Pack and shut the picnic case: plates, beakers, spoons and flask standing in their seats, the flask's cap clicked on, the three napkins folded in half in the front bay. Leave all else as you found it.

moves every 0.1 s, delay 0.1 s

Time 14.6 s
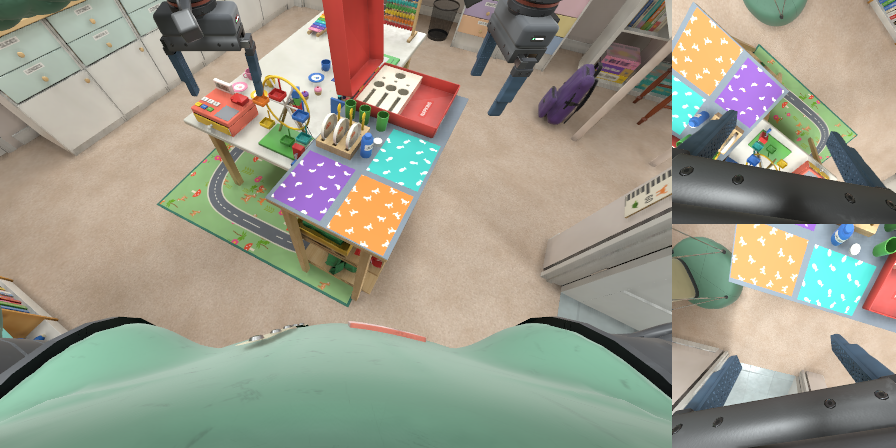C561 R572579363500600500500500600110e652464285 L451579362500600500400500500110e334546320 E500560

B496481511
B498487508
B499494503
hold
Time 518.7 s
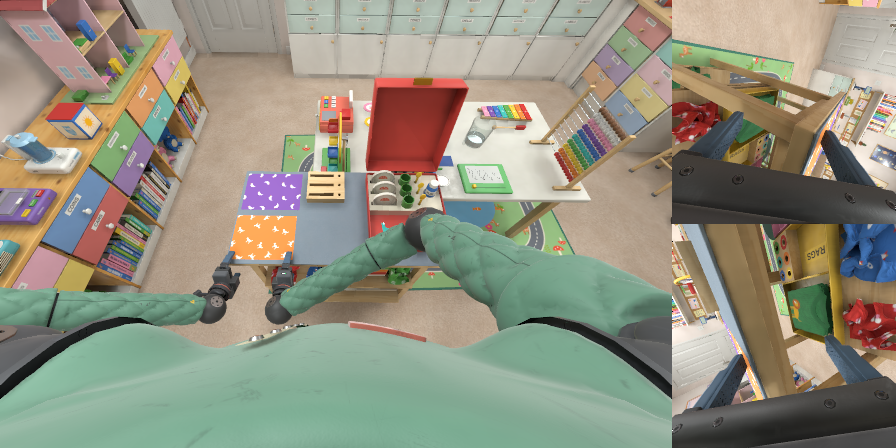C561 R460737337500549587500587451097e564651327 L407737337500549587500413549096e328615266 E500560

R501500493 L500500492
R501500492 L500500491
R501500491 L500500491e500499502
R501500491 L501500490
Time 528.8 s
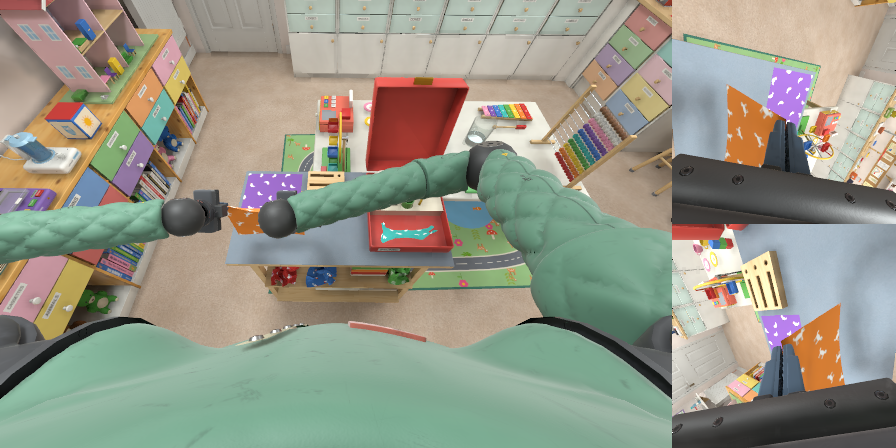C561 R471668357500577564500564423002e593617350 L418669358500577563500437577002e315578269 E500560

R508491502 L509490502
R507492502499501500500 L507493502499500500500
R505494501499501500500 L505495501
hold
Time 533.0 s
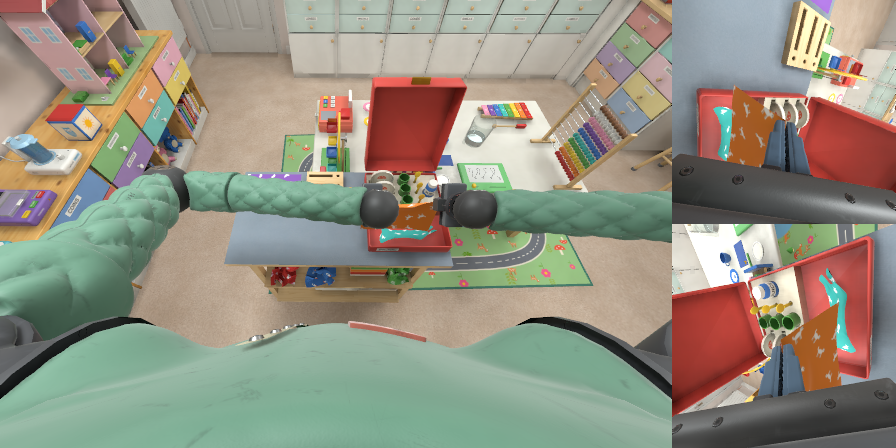C561 R580665359500578562499562422002e687574281 L527665359500579562501438579002e402627340 E500560

R526507498 L525507498
R520511498 L519512498
R514515498 L515515498
R509517498 L509517498
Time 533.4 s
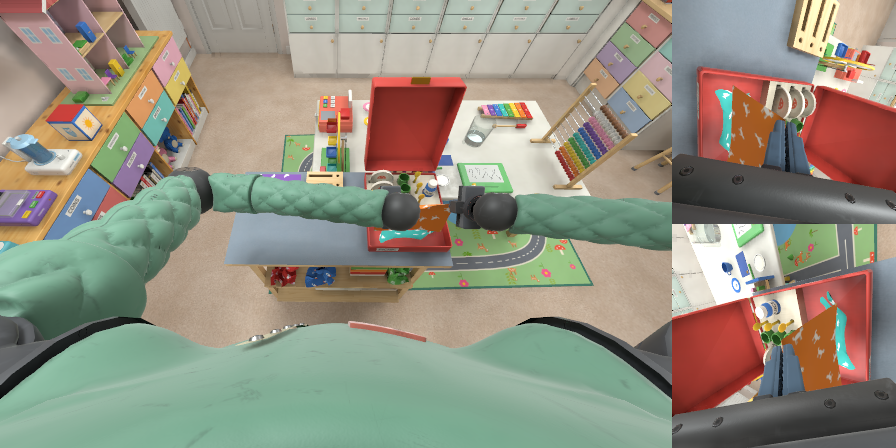C561 R591668359500578562499562422002e690570272 L538669359500579562501438579002e413630341 E500560

R505517498 L505516497
R502514497 L502515497
R500512498 L500513497
R499508498 L499509498
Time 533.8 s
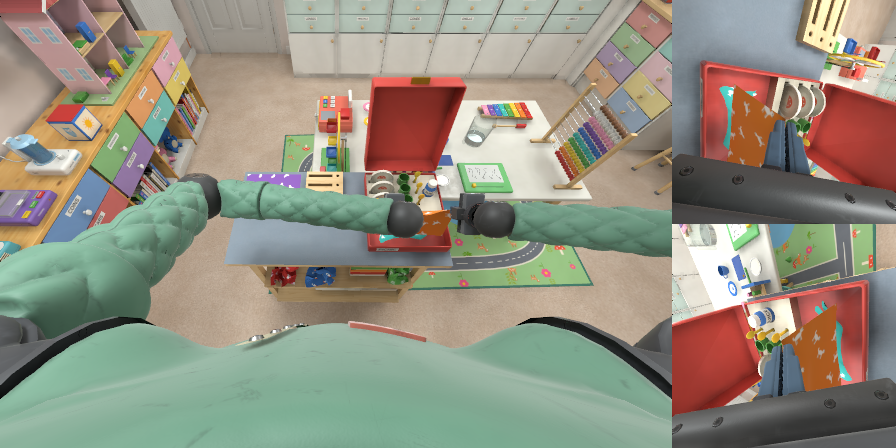C561 R594676359500578562499562422002e690572271 L541676359500578562501438578002e416634339 E500560

R499506498 L499506499e502499501
R499503498
L499499499499500500500
hold
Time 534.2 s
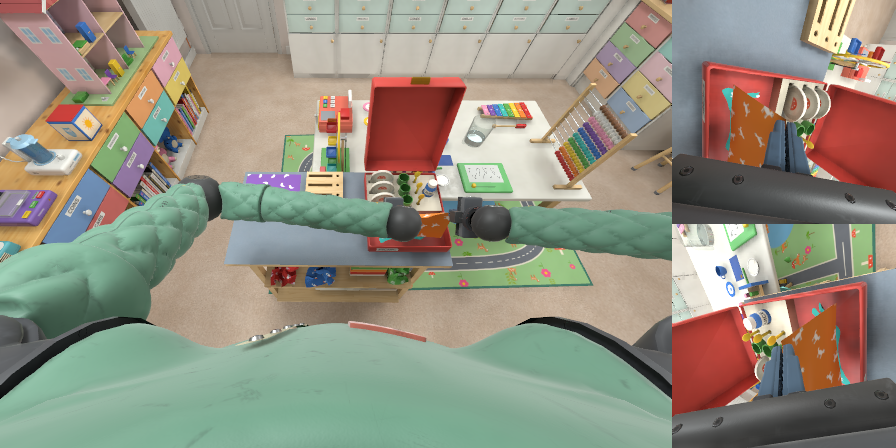C561 R594679358500578562499562422002e690574272 L542680359500578562501438578002e416634339 E500560

hold
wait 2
R498498499 L498499499
hold
R498498499 L498498498
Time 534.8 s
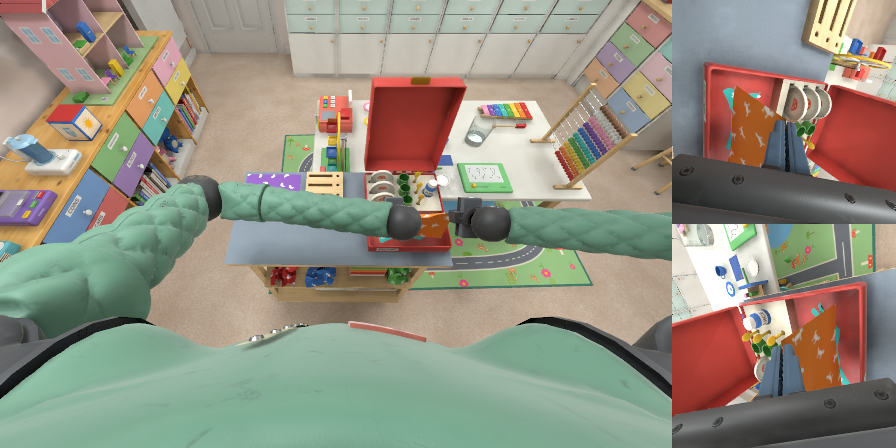C561 R594680358500578562499562422002e690574272 L541680358500579561501439579002e416634339 E500560

hold
hold
L499499499
R499500499 L499501500
R499503500 L499504500
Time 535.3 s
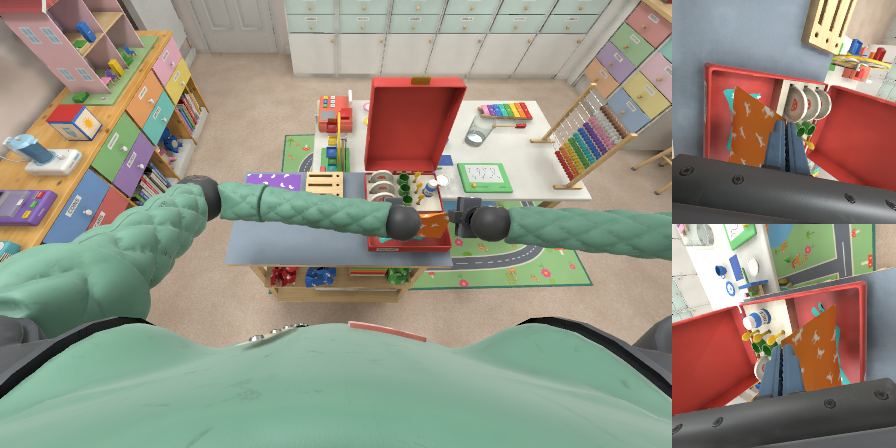C561 R594679358500578562499562422002e690574272 L541680358500579561501439579002e416634339 E500560

R499506501 L499506501
R499508502 L499507502
R499509503 L499508503
R499509505 L499509505
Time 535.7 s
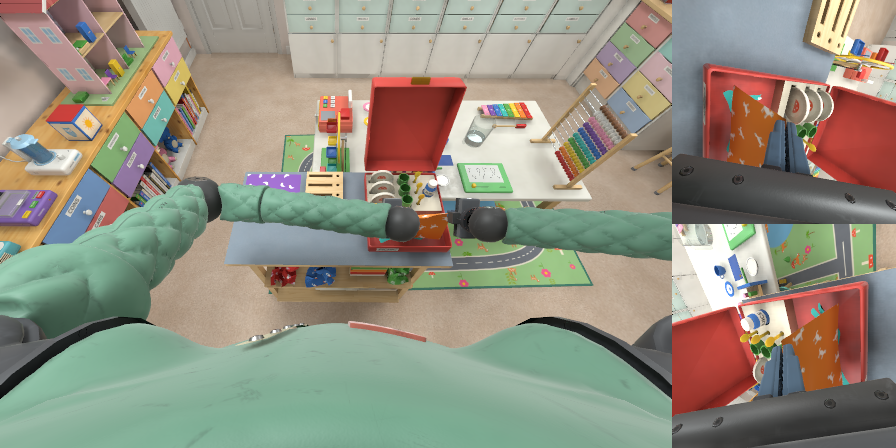C561 R594682359500578562499562422002e689575274 L541682359500579561501439579002e416635338 E500560

R499509506 L499509507
R498508508 L499509508
R498508509e496503513 L499509508
R499508509 L499509508
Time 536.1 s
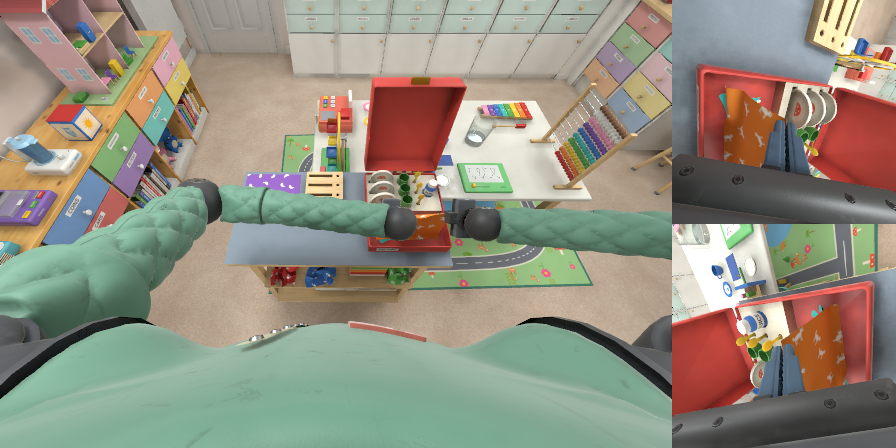C561 R594687362500579562499562421002e688578277 L541687362500579561501439579002e415636338 E500560

R499509508 L499509508
R500509508 L499509509
R500508508 L499508509
R499508509 L500508508
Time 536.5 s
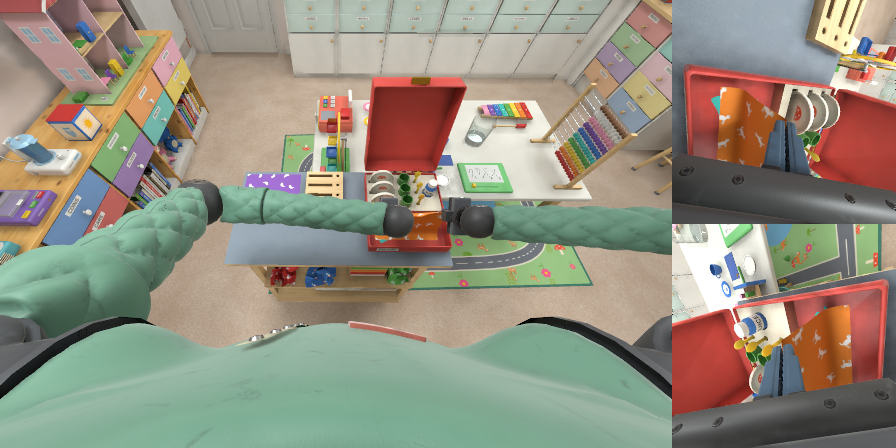C561 R594691366500578562499562422002e686579280 L541691366500579561501439579002e415636337 E500560

R499509509 L500509508
R499509508 L499509508e504498502
R499508508 L499509509
R499508509 L499508509
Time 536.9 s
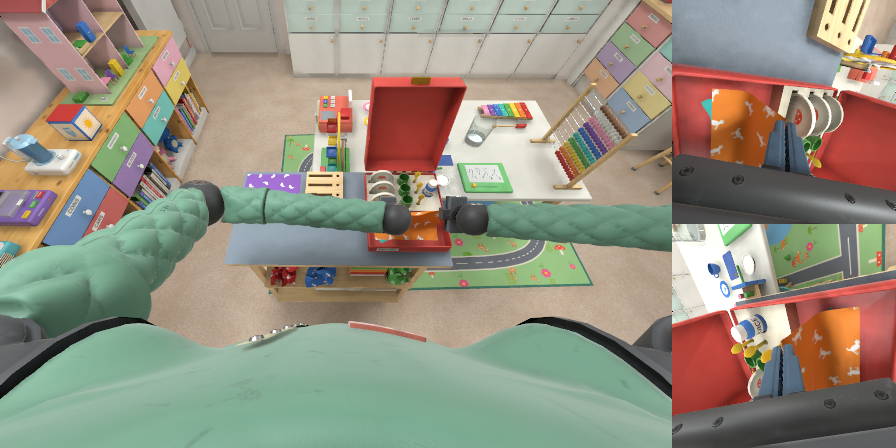C561 R594696371500579562499562421002e684582284 L541696370500579561501439579002e416636337 E500560

R499509509 L499509509
R499508509 L499509509
R499508508 L499508508
R499508508 L499508508
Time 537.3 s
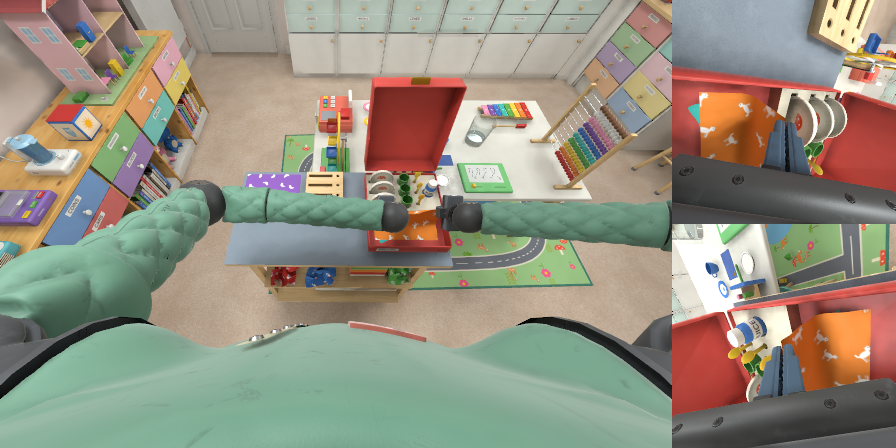C561 R594700375500578562499562422002e682585287 L541700375500579561501439579002e417637337 E500560

R499508508 L499508508
R499507507 L499507507
R499504505 L499504505
R499503503 L499503503
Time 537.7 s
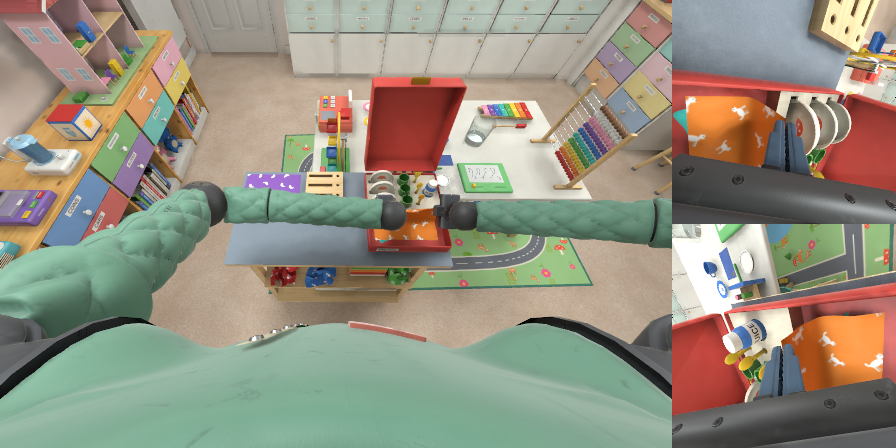C561 R594704379500579562499562421002e680587290 L541704378500579561501439579002e417637336 E500560

R499501502 L499502502
hold
hold
hold
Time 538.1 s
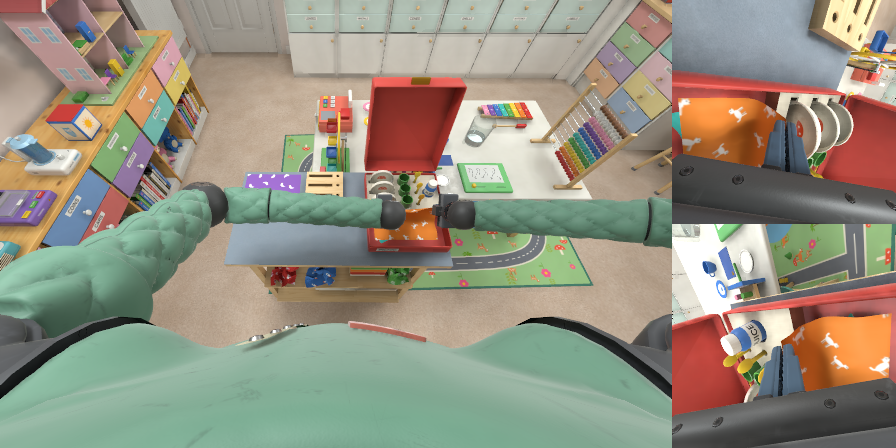C561 R594705380500578562499562422002e680588290 L541706379500579561501439579002e418637336 E500560

R499501496 L499500497
R499503494e498500505 L499502494
R500504492499499500500 L499504492
R500505491 L500505491499500500500
R500507489499500500500 L500506490
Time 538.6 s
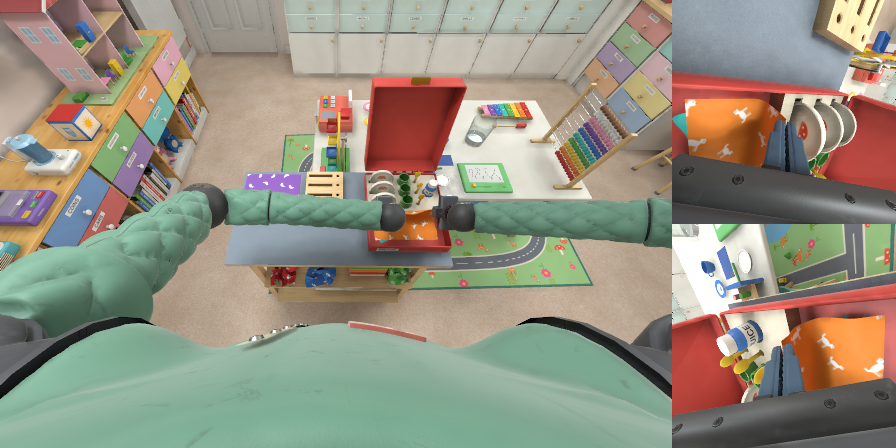C561 R594707378500579562500562421002e680587291 L541707378500579561501439579002e417638335 E500560

R499507488 L499507489499500500500e505503499
R499506489499500500500 L499507489
R499506489 L499507489499500500500
R499507489499500500500 L499508488
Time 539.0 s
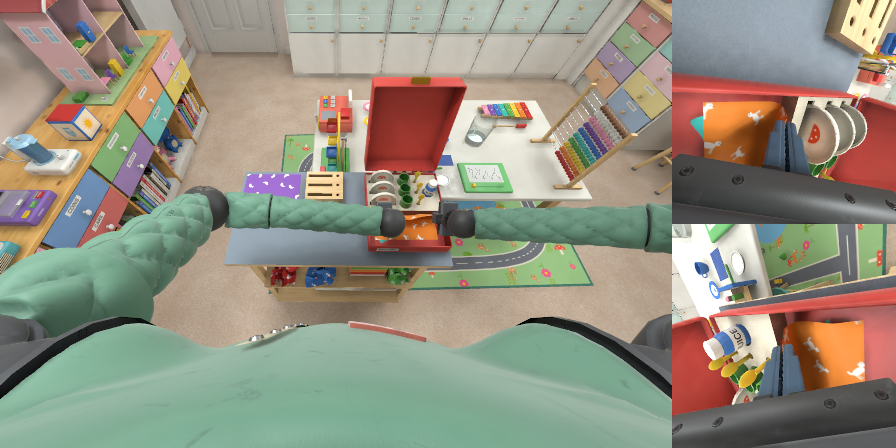C561 R594710374500579561500561421002e680589289 L541710374500580560501440580002e418640334 E500560

R500507489499500500500 L499507488499500500500
R500506489499500500500 L500506489
R499505490499500500500 L500505490499500500500
R499504491 L499504491
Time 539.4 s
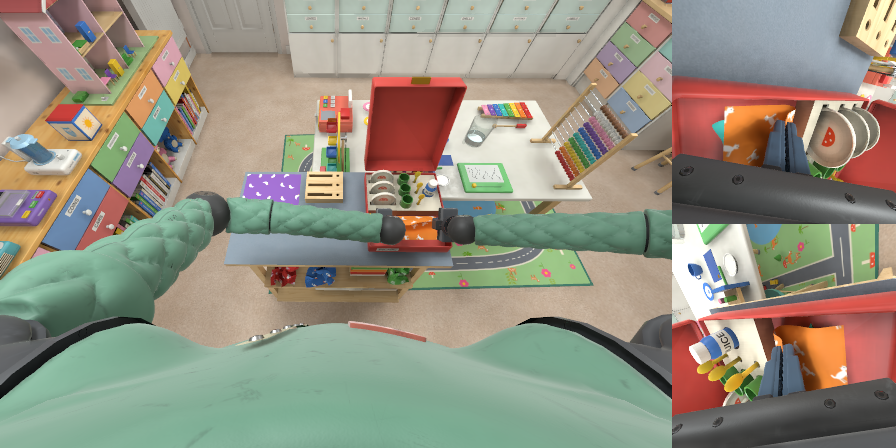C561 R595713370500580560500560420002e680590288 L542714369500581559501441581002e418642332 E500560

R499504491499500500500 L499504491499500500500
R499504490 L499504491499500500500
R499504490498500499500 L500504490499500500500
R500504491 L500504490499500500500
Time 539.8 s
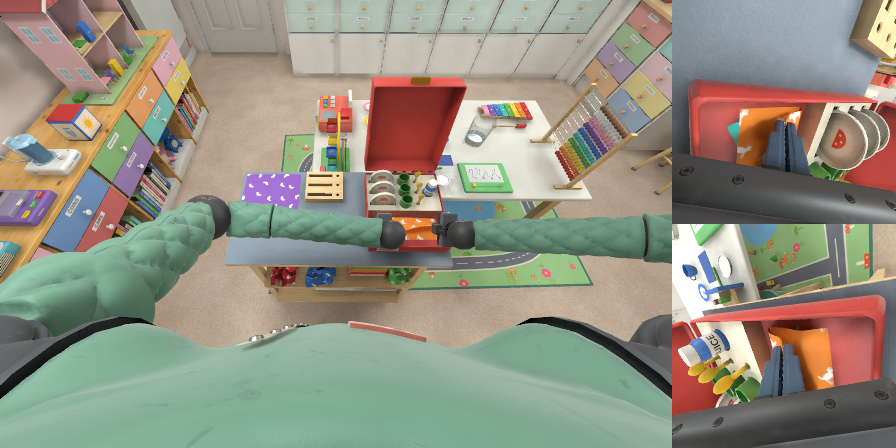C561 R594716366499581559499559419002e680591287 L541716366500581558501442581002e418644331 E500560

R500504492499500500500 L499504491499500500500
R499504491 L499503492499500499500
R499503491499500500500 L499503492499500499500e503500500
R499502492 L499503492499500500500
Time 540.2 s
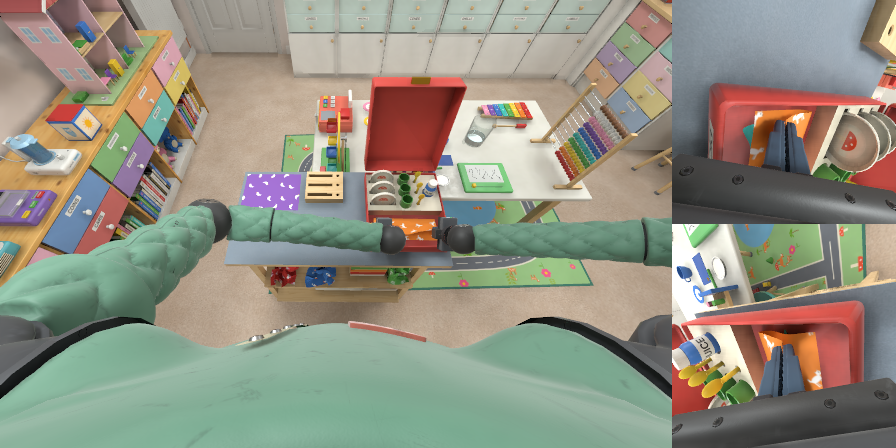C561 R595718363500582557500557418002e680592286 L542718362500582557501443582002e418646329 E500560

R500502494 L499502494
hold
R499499498 L500499498
hold
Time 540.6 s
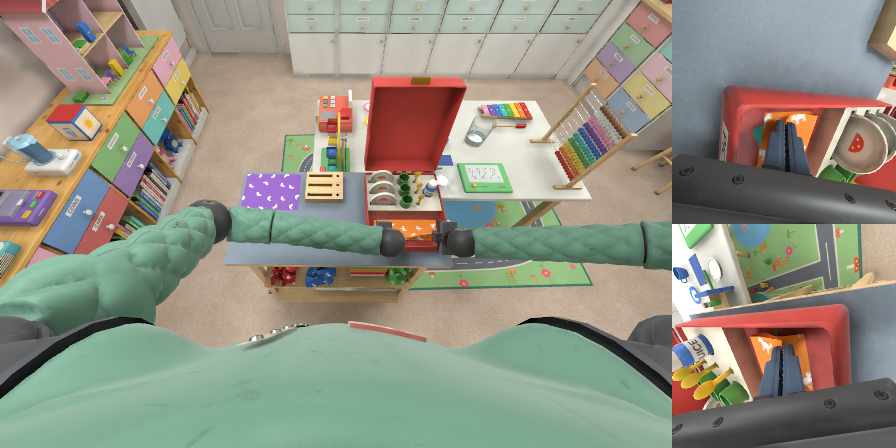C561 R595720360500582557500557418002e680593286 L542720360500583556501444583002e418646329 E500560

hold
hold
R499498499500500500515 L499498499500500500515
hold
hold
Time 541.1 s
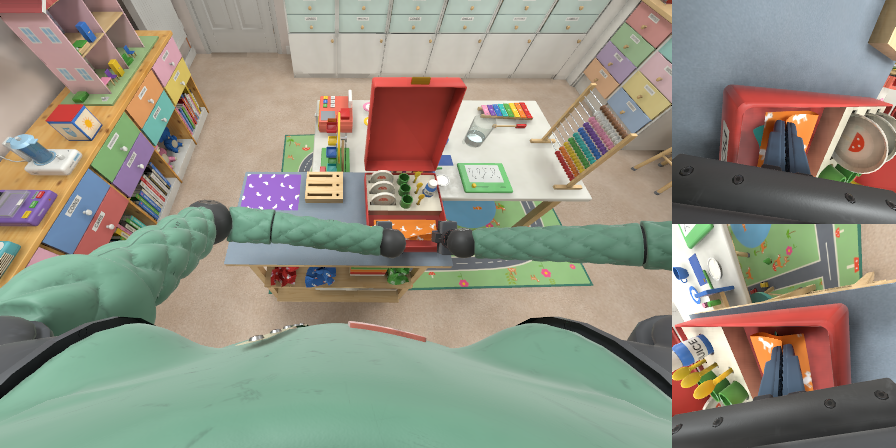C561 R595720360500582557500557418002e680593286 L542720360500583556501444583002e419646329 E500560

L499499499
hold
hold
L499498499
R499496498 L499497498
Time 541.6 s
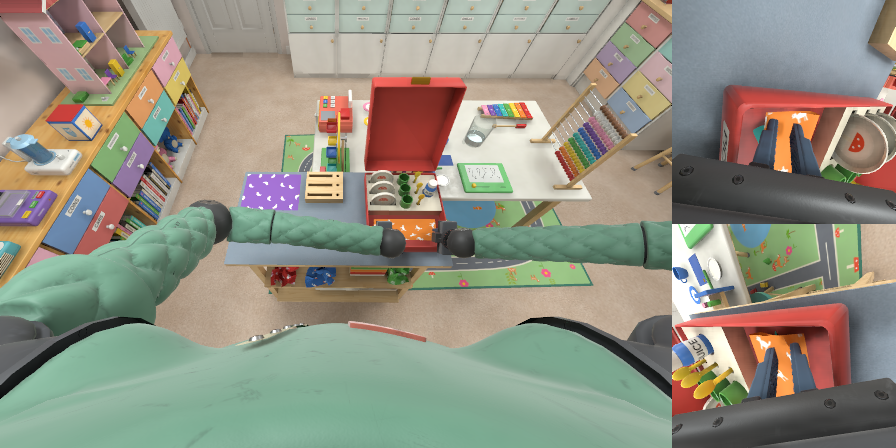C561 R595720360500583556500556417017e680593286 L542720360500583556501444583017e419646329 E500560

R499494497 L499495497
R499493496 L499493495
R499492494 L499491494
R499490493 L499490493
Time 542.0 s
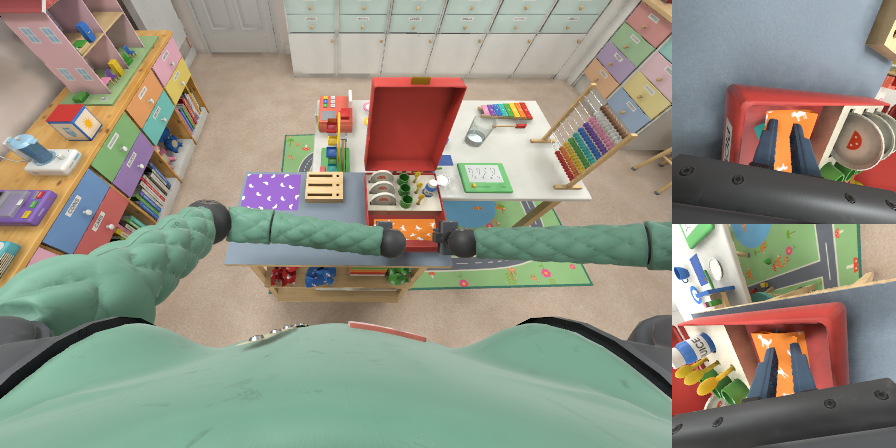C561 R594718359500583556500556417017e681592285 L542718359500583556501444583017e418646329 E500560

R500488491e503492499 L499488492
R500486490 L499486491
R499484489 L499484489
R499481488 L499482488
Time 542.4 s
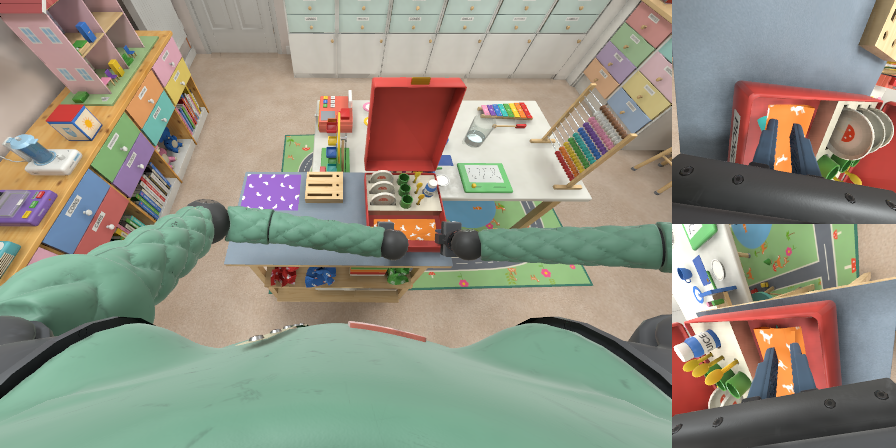C561 R595713356500583556500556417017e683589283 L542713356500583556501444583017e417646329 E500560

R499479487 L499480487
R499481487 L499480487
R499483488 L499482488e502496505
R499486490 L499486490
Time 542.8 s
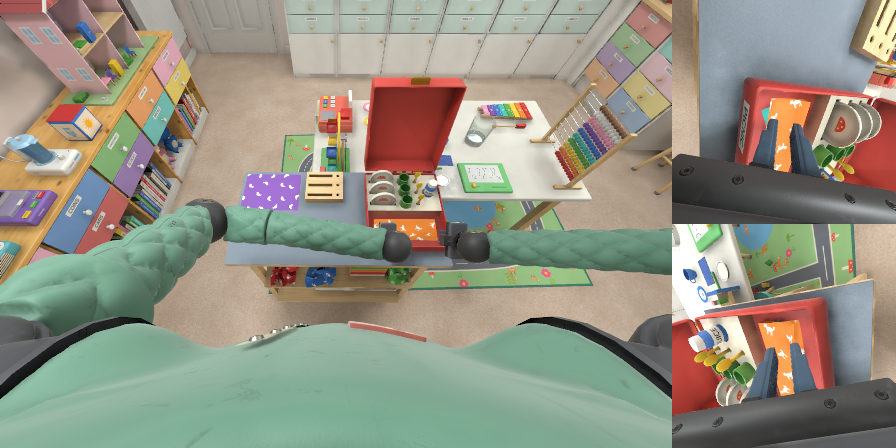C561 R595705351500583557500557417017e686585278 L542705350500583556501444583017e417645329 E500560

R499489493 L500490493
R499494495 L500494496
L499497499
R499499499
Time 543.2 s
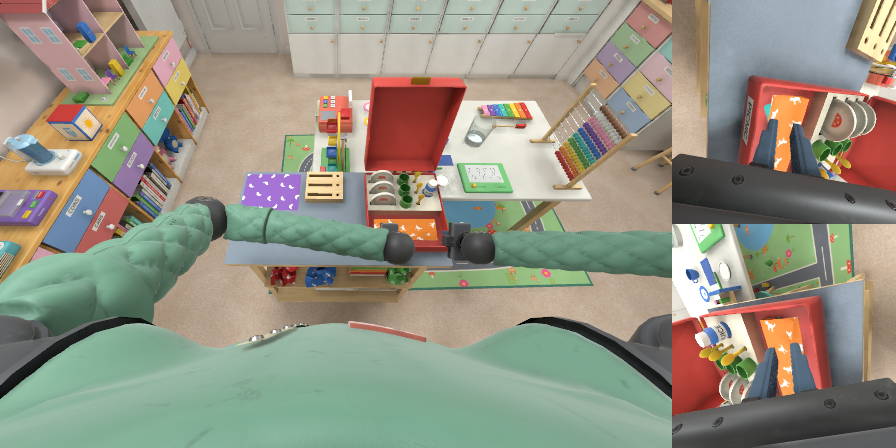C561 R595702349500583556500556417017e687582275 L542702348500583556501444583017e417644331 E500560

hold
R497498499500500500503 L497498499500500500503
R492497499499500500500 L492497499499500500500
R486495499498500500506 L486495500498500500506
R478493500498500500500 L478493501498500500500
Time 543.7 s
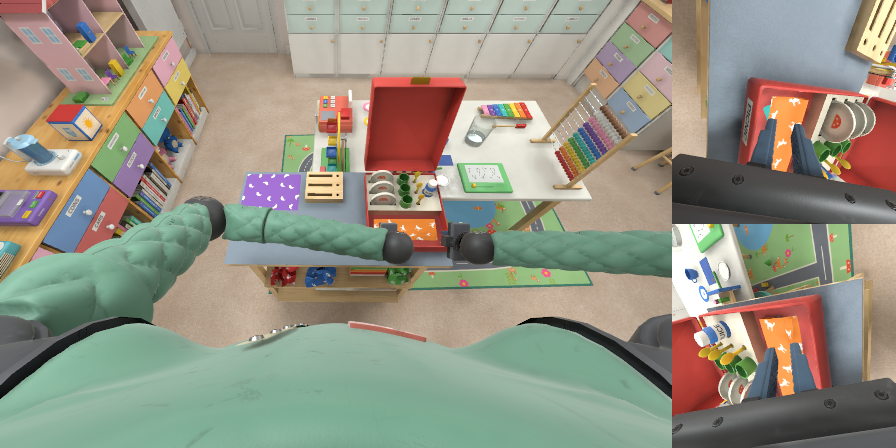C561 R593702349500583556500556417017e687583276 L540702348500583555501445583020e415644330 E500560

R470492501497500500511e489508524 L471492501497500500506
R461490501496500499500e484511533 L462491501496500500500
R456489502495500499507e481512537 L456489502495500500506
R451489503494500500500e477514540 L450490503494500500500
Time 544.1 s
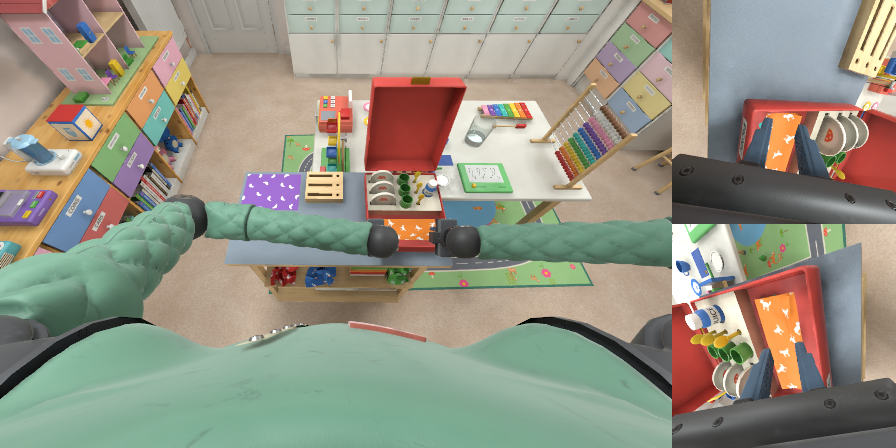C561 R582699349500585552500552415028e682586285 L529699349500586552501448586029e403641330 E500560

R448490504494500500508e473516543 L448491504494500500508
R446494505494500500500e468518546 L447494505494500500500
R447497507493500500508e464518546 L447497507493500500508
R446499509493500500500e460518546 L446500509493500500500
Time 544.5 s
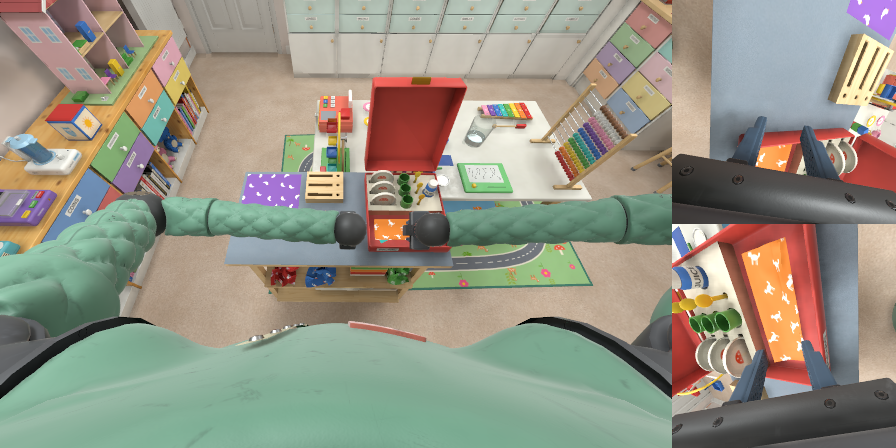C561 R561696351500590544500544410043e672593302 L508696351500590544501456590043e383633326 E500560

R445501509493500500508e458517545 L446501510493500500508
R446502509493500500500e456516542 L446502509493500500500
R446501509493500500508e454515540 L446502509493500500508
R447502509493500500500e453514537 L447503510493500500500
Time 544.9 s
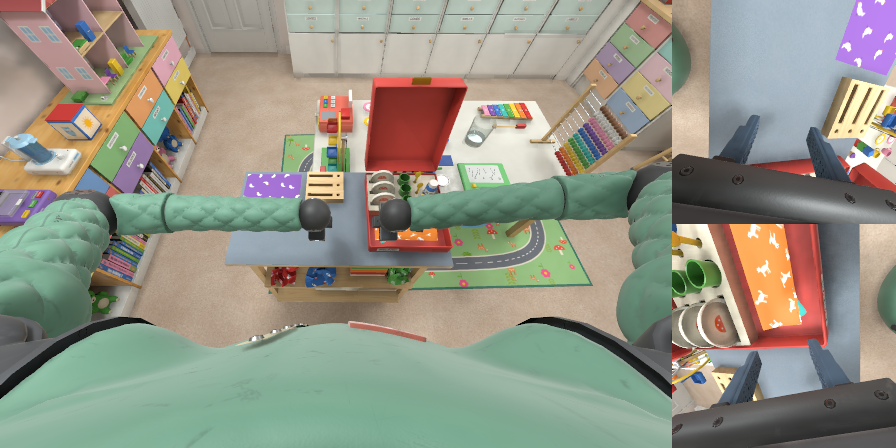C561 R538696355500594535500535406059e655601321 L485696355500594534501466594059e363622318 E500560

R447503510493500500508e452514534 L447503511493500500508
R448504513493500500500e451513531 L448504513493500500500
R449506515493500501504e450512529 L449506515493500501504
R451508517494500501500 L451508517493500501500
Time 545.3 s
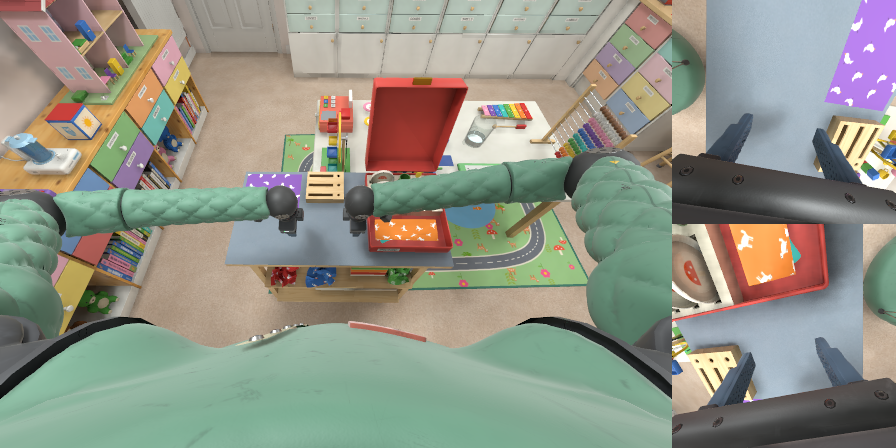C561 R516698360500597524500524403075e636607335 L464698360501597524501476597075e348611310 E500560

R454509518494500500504 L454510518493500500504
R456511519493500500500 L456511520493500500500
R457512521493500501504 L457512521493500500504e492487498
R459513522494500501500 L458513522494500501500e496489501
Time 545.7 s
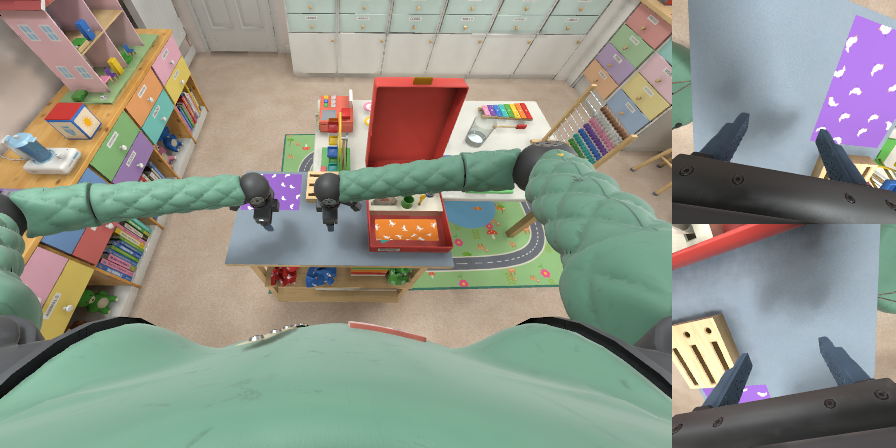C561 R496703368501599514500514401083e615612344 L443703368500599514501486599083e339604304 E500560

R459514523494500500504 L458514523494500501504
R459514522494500500500 L460513522493500500500
R460513521494500501500e448510509 L460512522493499500503
R464511519495500501500 L463511520495500500500
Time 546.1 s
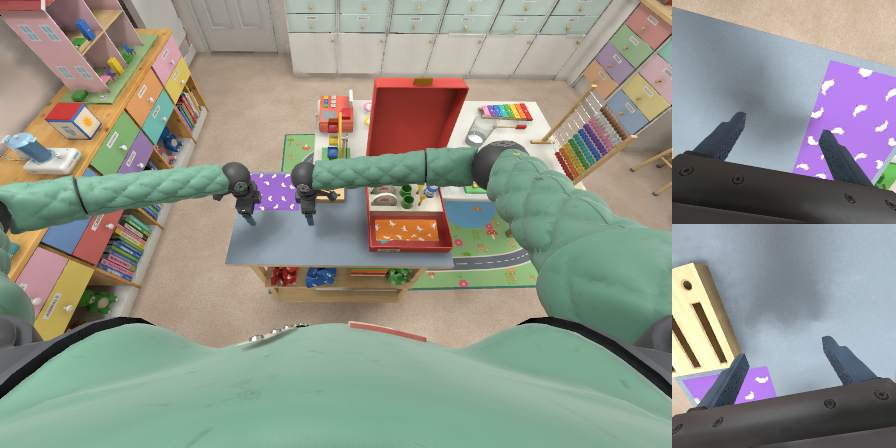C561 R478710378500600504499504400091e595616349 L425710378500600504501496600091e337600303 E500560

R469510518496500501504 L469511517496500501500
R477511512496500500500 L478511512496500501500
R485511508 L485511507497500500500
R492513504 L491513504
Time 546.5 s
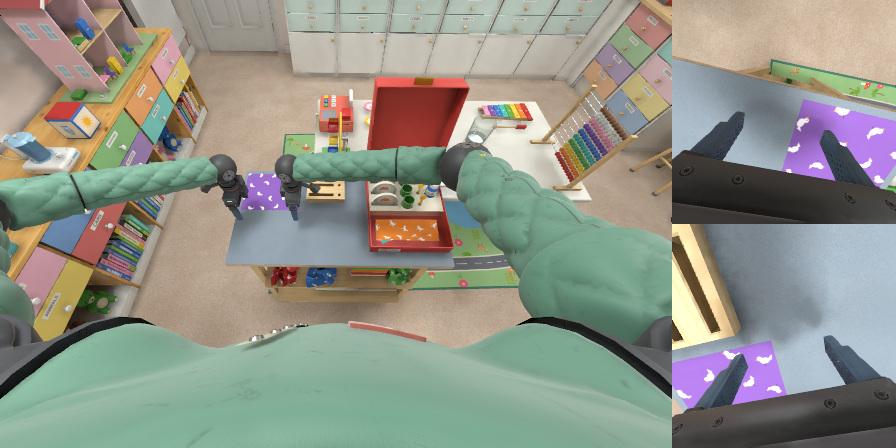C561 R465715385500600496499496400095e579619350 L412715385500600496501504600094e339599304 E500560

R496514502500500501500 L495514502
R498513500 L499512501
R500509500 L500509500e509506508
R501504499 L501504499
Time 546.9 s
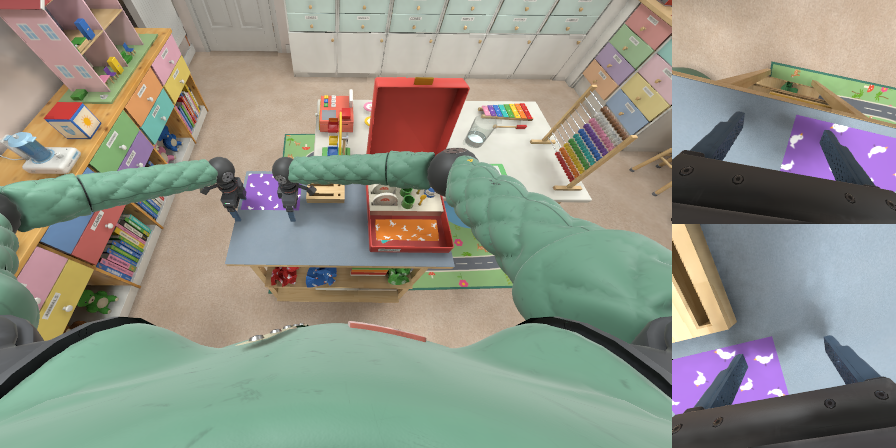C561 R462721387500600495499495400095e574622349 L409722387500600495501505600094e340602304 E500560

R501500499
hold
hold
hold
hold
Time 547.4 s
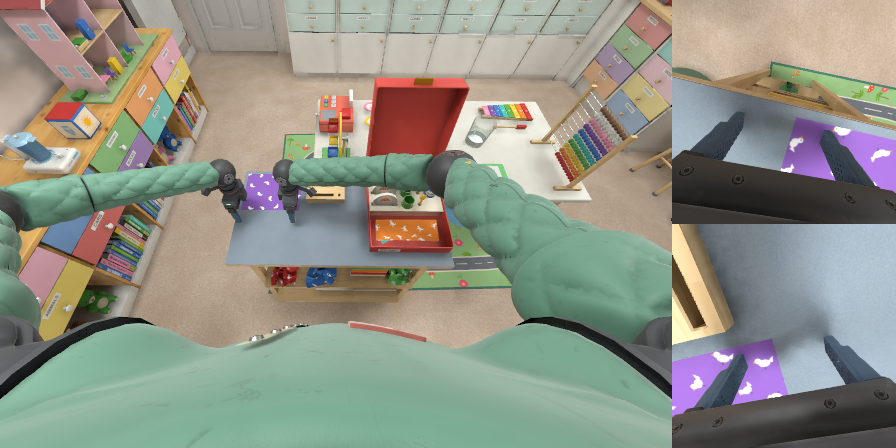C561 R462723387500600495499495400095e574623348 L409723387500600495501505600094e340602305 E500560

R502498499 L502498499
R503498499 L503498499
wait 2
L501498499
hold
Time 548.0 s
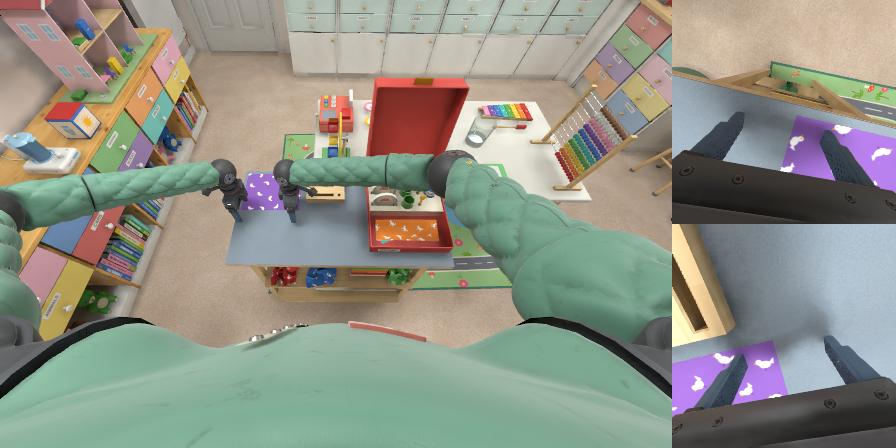C561 R462723387500600495499495400095e574623348 L409723387500600495501505600094e341602305 E500560

R501500499 L501499499
R501502499 L501501499
R501503499 L501503499
R501503499 L501503499
R501502499 L501502499
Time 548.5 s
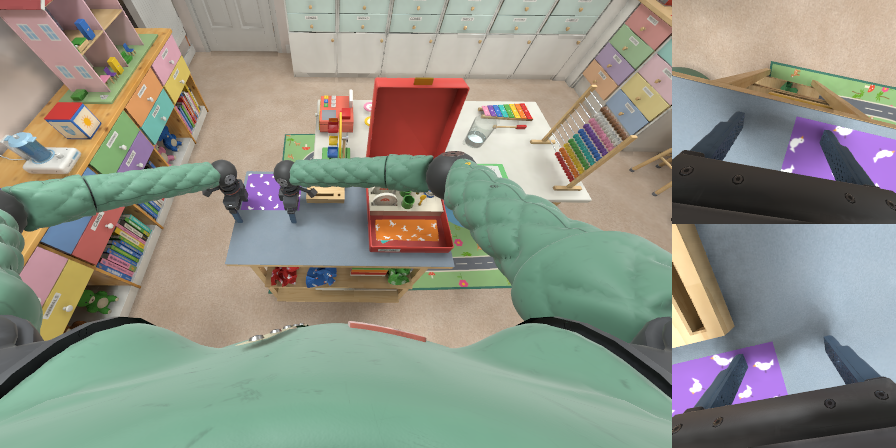C561 R462724387500600495499495400095e574624348 L409725387500600495501505600094e341603305 E500560

R501501499 L501501499
R501500499 L501500499
hold
hold
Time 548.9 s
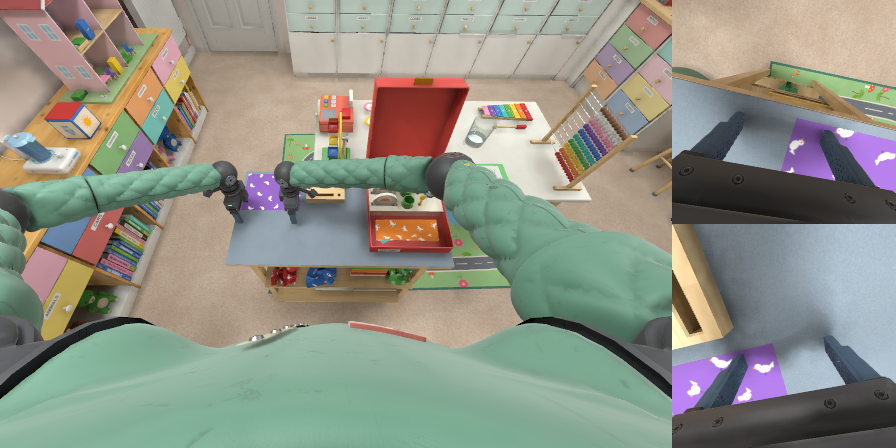C561 R462725387500600495499495400095e574624348 L409725387500600495501505600093e341604305 E500560

hold
R500500499 L501500499
R500501499
R501500499
L501500498
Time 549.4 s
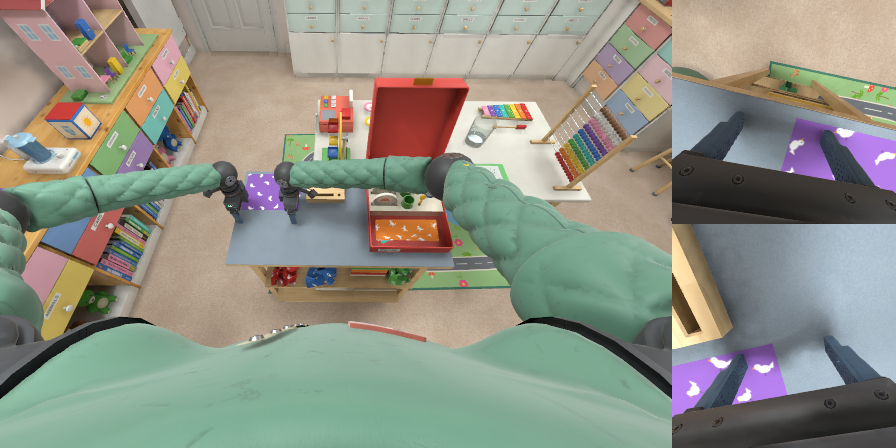C561 R462726387500600496499496400095e573625348 L409726387500600495501505600093e341604306 E500560

R501500497 L501500496
R501500494 L501500493
R501500490e494501500 L500500490
R501500487 L500500487
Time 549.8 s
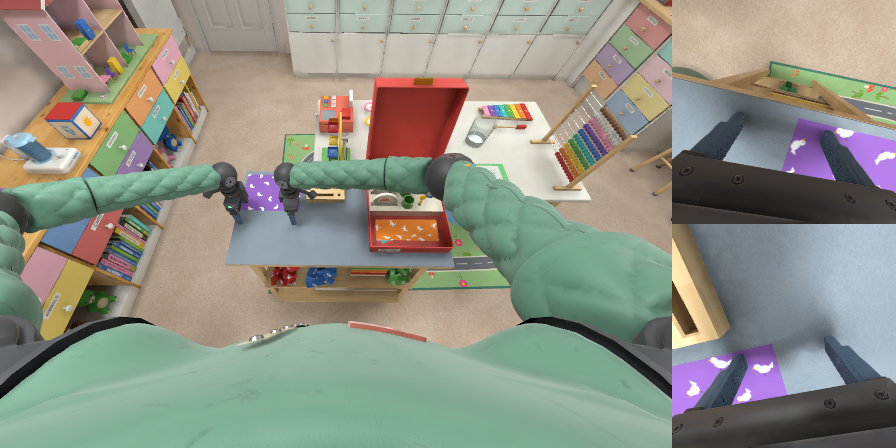C561 R462726386499600496499496400095e573625347 L409726386500600496501504600094e341604305 E500560

R501500484 L500500484
R501500481 L500500481
R501500480 L501500480
R501500480 L501500480
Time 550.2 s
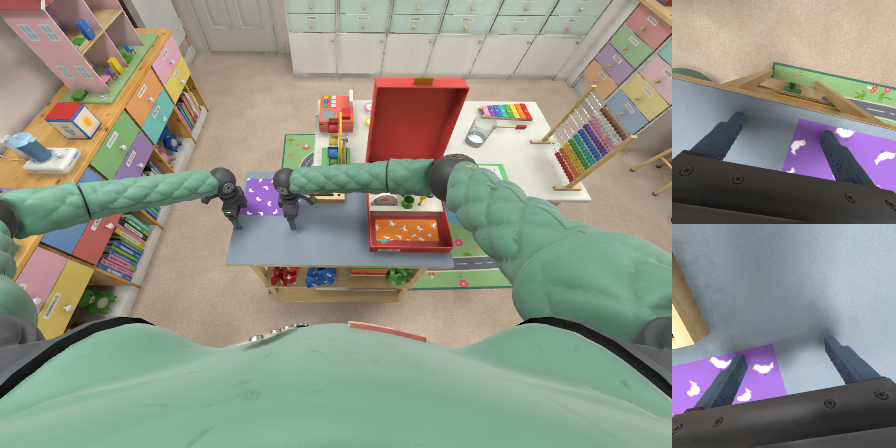C561 R462726380499600496499496400095e575625347 L409726380500600496501504600094e338603302 E500560

R501500481 L500500481
R501500481 L500500481
R501500481 L501500481
R501500480 L500500480
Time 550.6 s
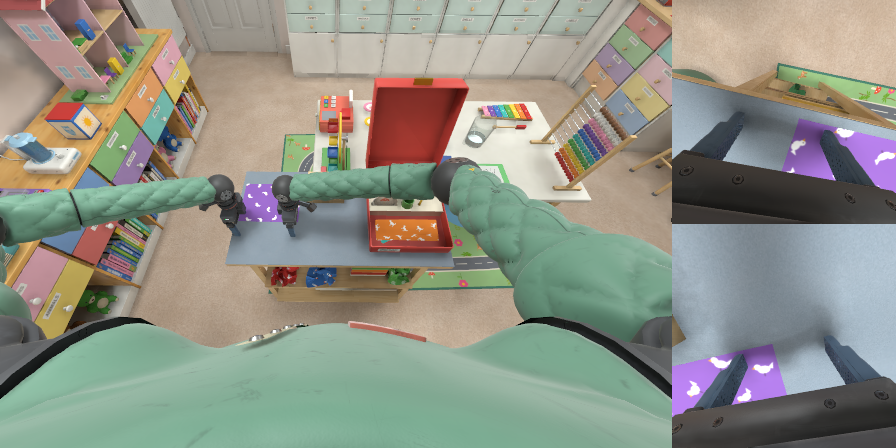C561 R462726372500600496499496400095e577627346 L409726373500600496501504600094e336602298 E500560

R501500481e497503499 L500500480
R501500480 L500500480e498499498
R501500481 L501500480
R501500480 L500500480
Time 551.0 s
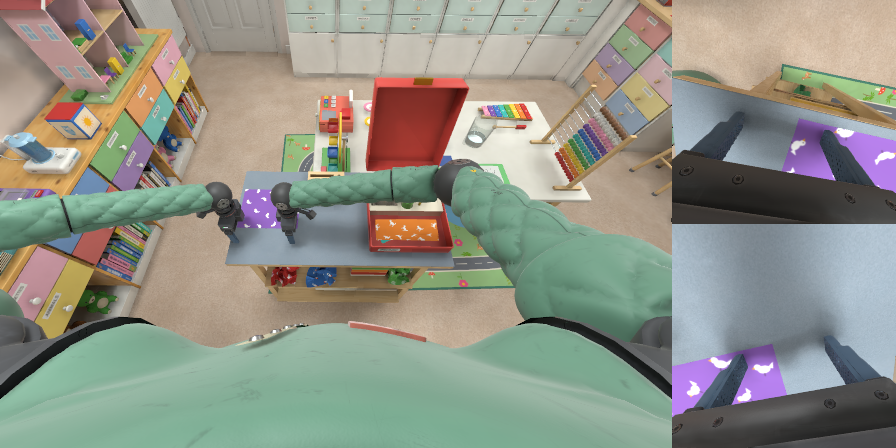C561 R462726365500600496499496400095e579627346 L409726365500600496501504600094e333601295 E500560

R501500481 L501500480
R501500480 L501500480
R501500481 L501500480
R501500481 L500500481
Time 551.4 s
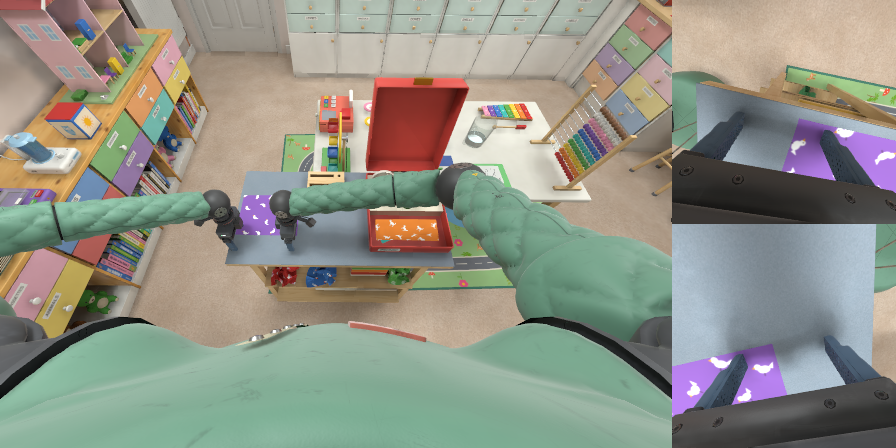C561 R462726357499600496499496400095e581629344 L409726358500600496501504600094e331600291 E500560

R500500481 L500500481
R500500481 L500500481
R501501480 L500500480
R501501481e496503499 L501500481
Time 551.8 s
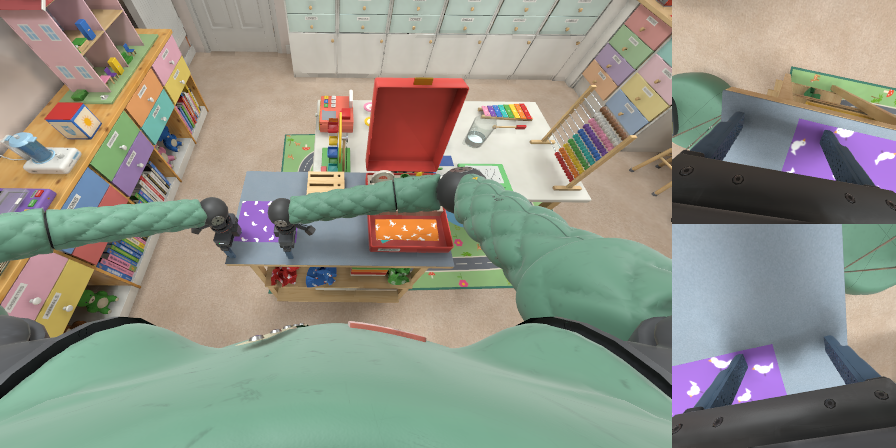C561 R462726350500600496499496400095e582631343 L409726350500600496501504600094e328599287 E500560

R501501483 L500500483
R501500486 L501500486
R501500488 L501500489
R501501491 L501500491
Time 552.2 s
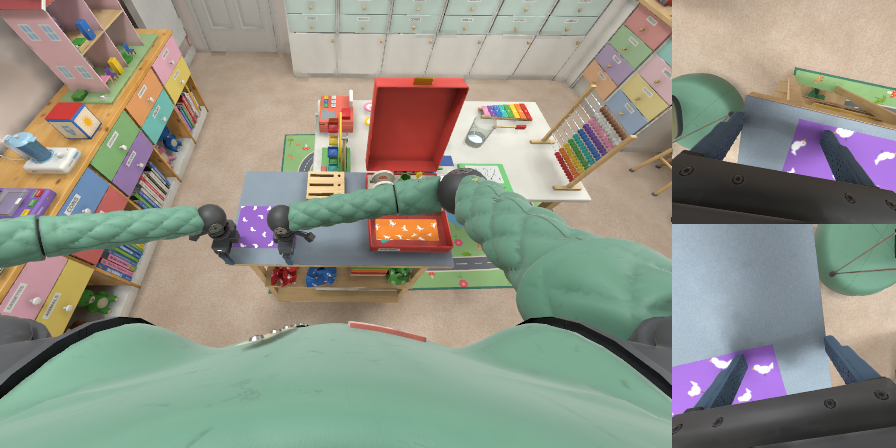C561 R462725344500600496499496400095e582631343 L409725345500600496501504600094e327598284 E500560

hold
R501501497
hold
hold
R501500497 L500500497
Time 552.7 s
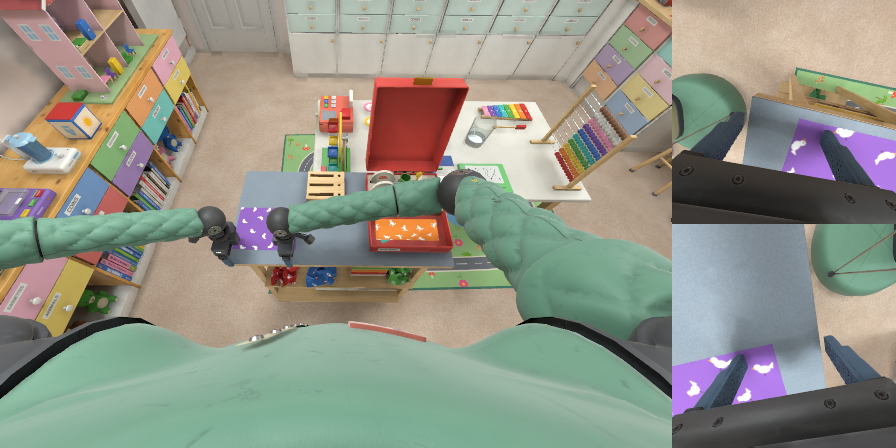C561 R462725343500600496499496400095e582632342 L409725343500600496501504600094e326598283 E500560

R501501496 L500500496
R501501495501500500500 L501500494501500501500
R501502494503500500500 L501501493503500500500
R501503492505500500500 L500502492505500500500
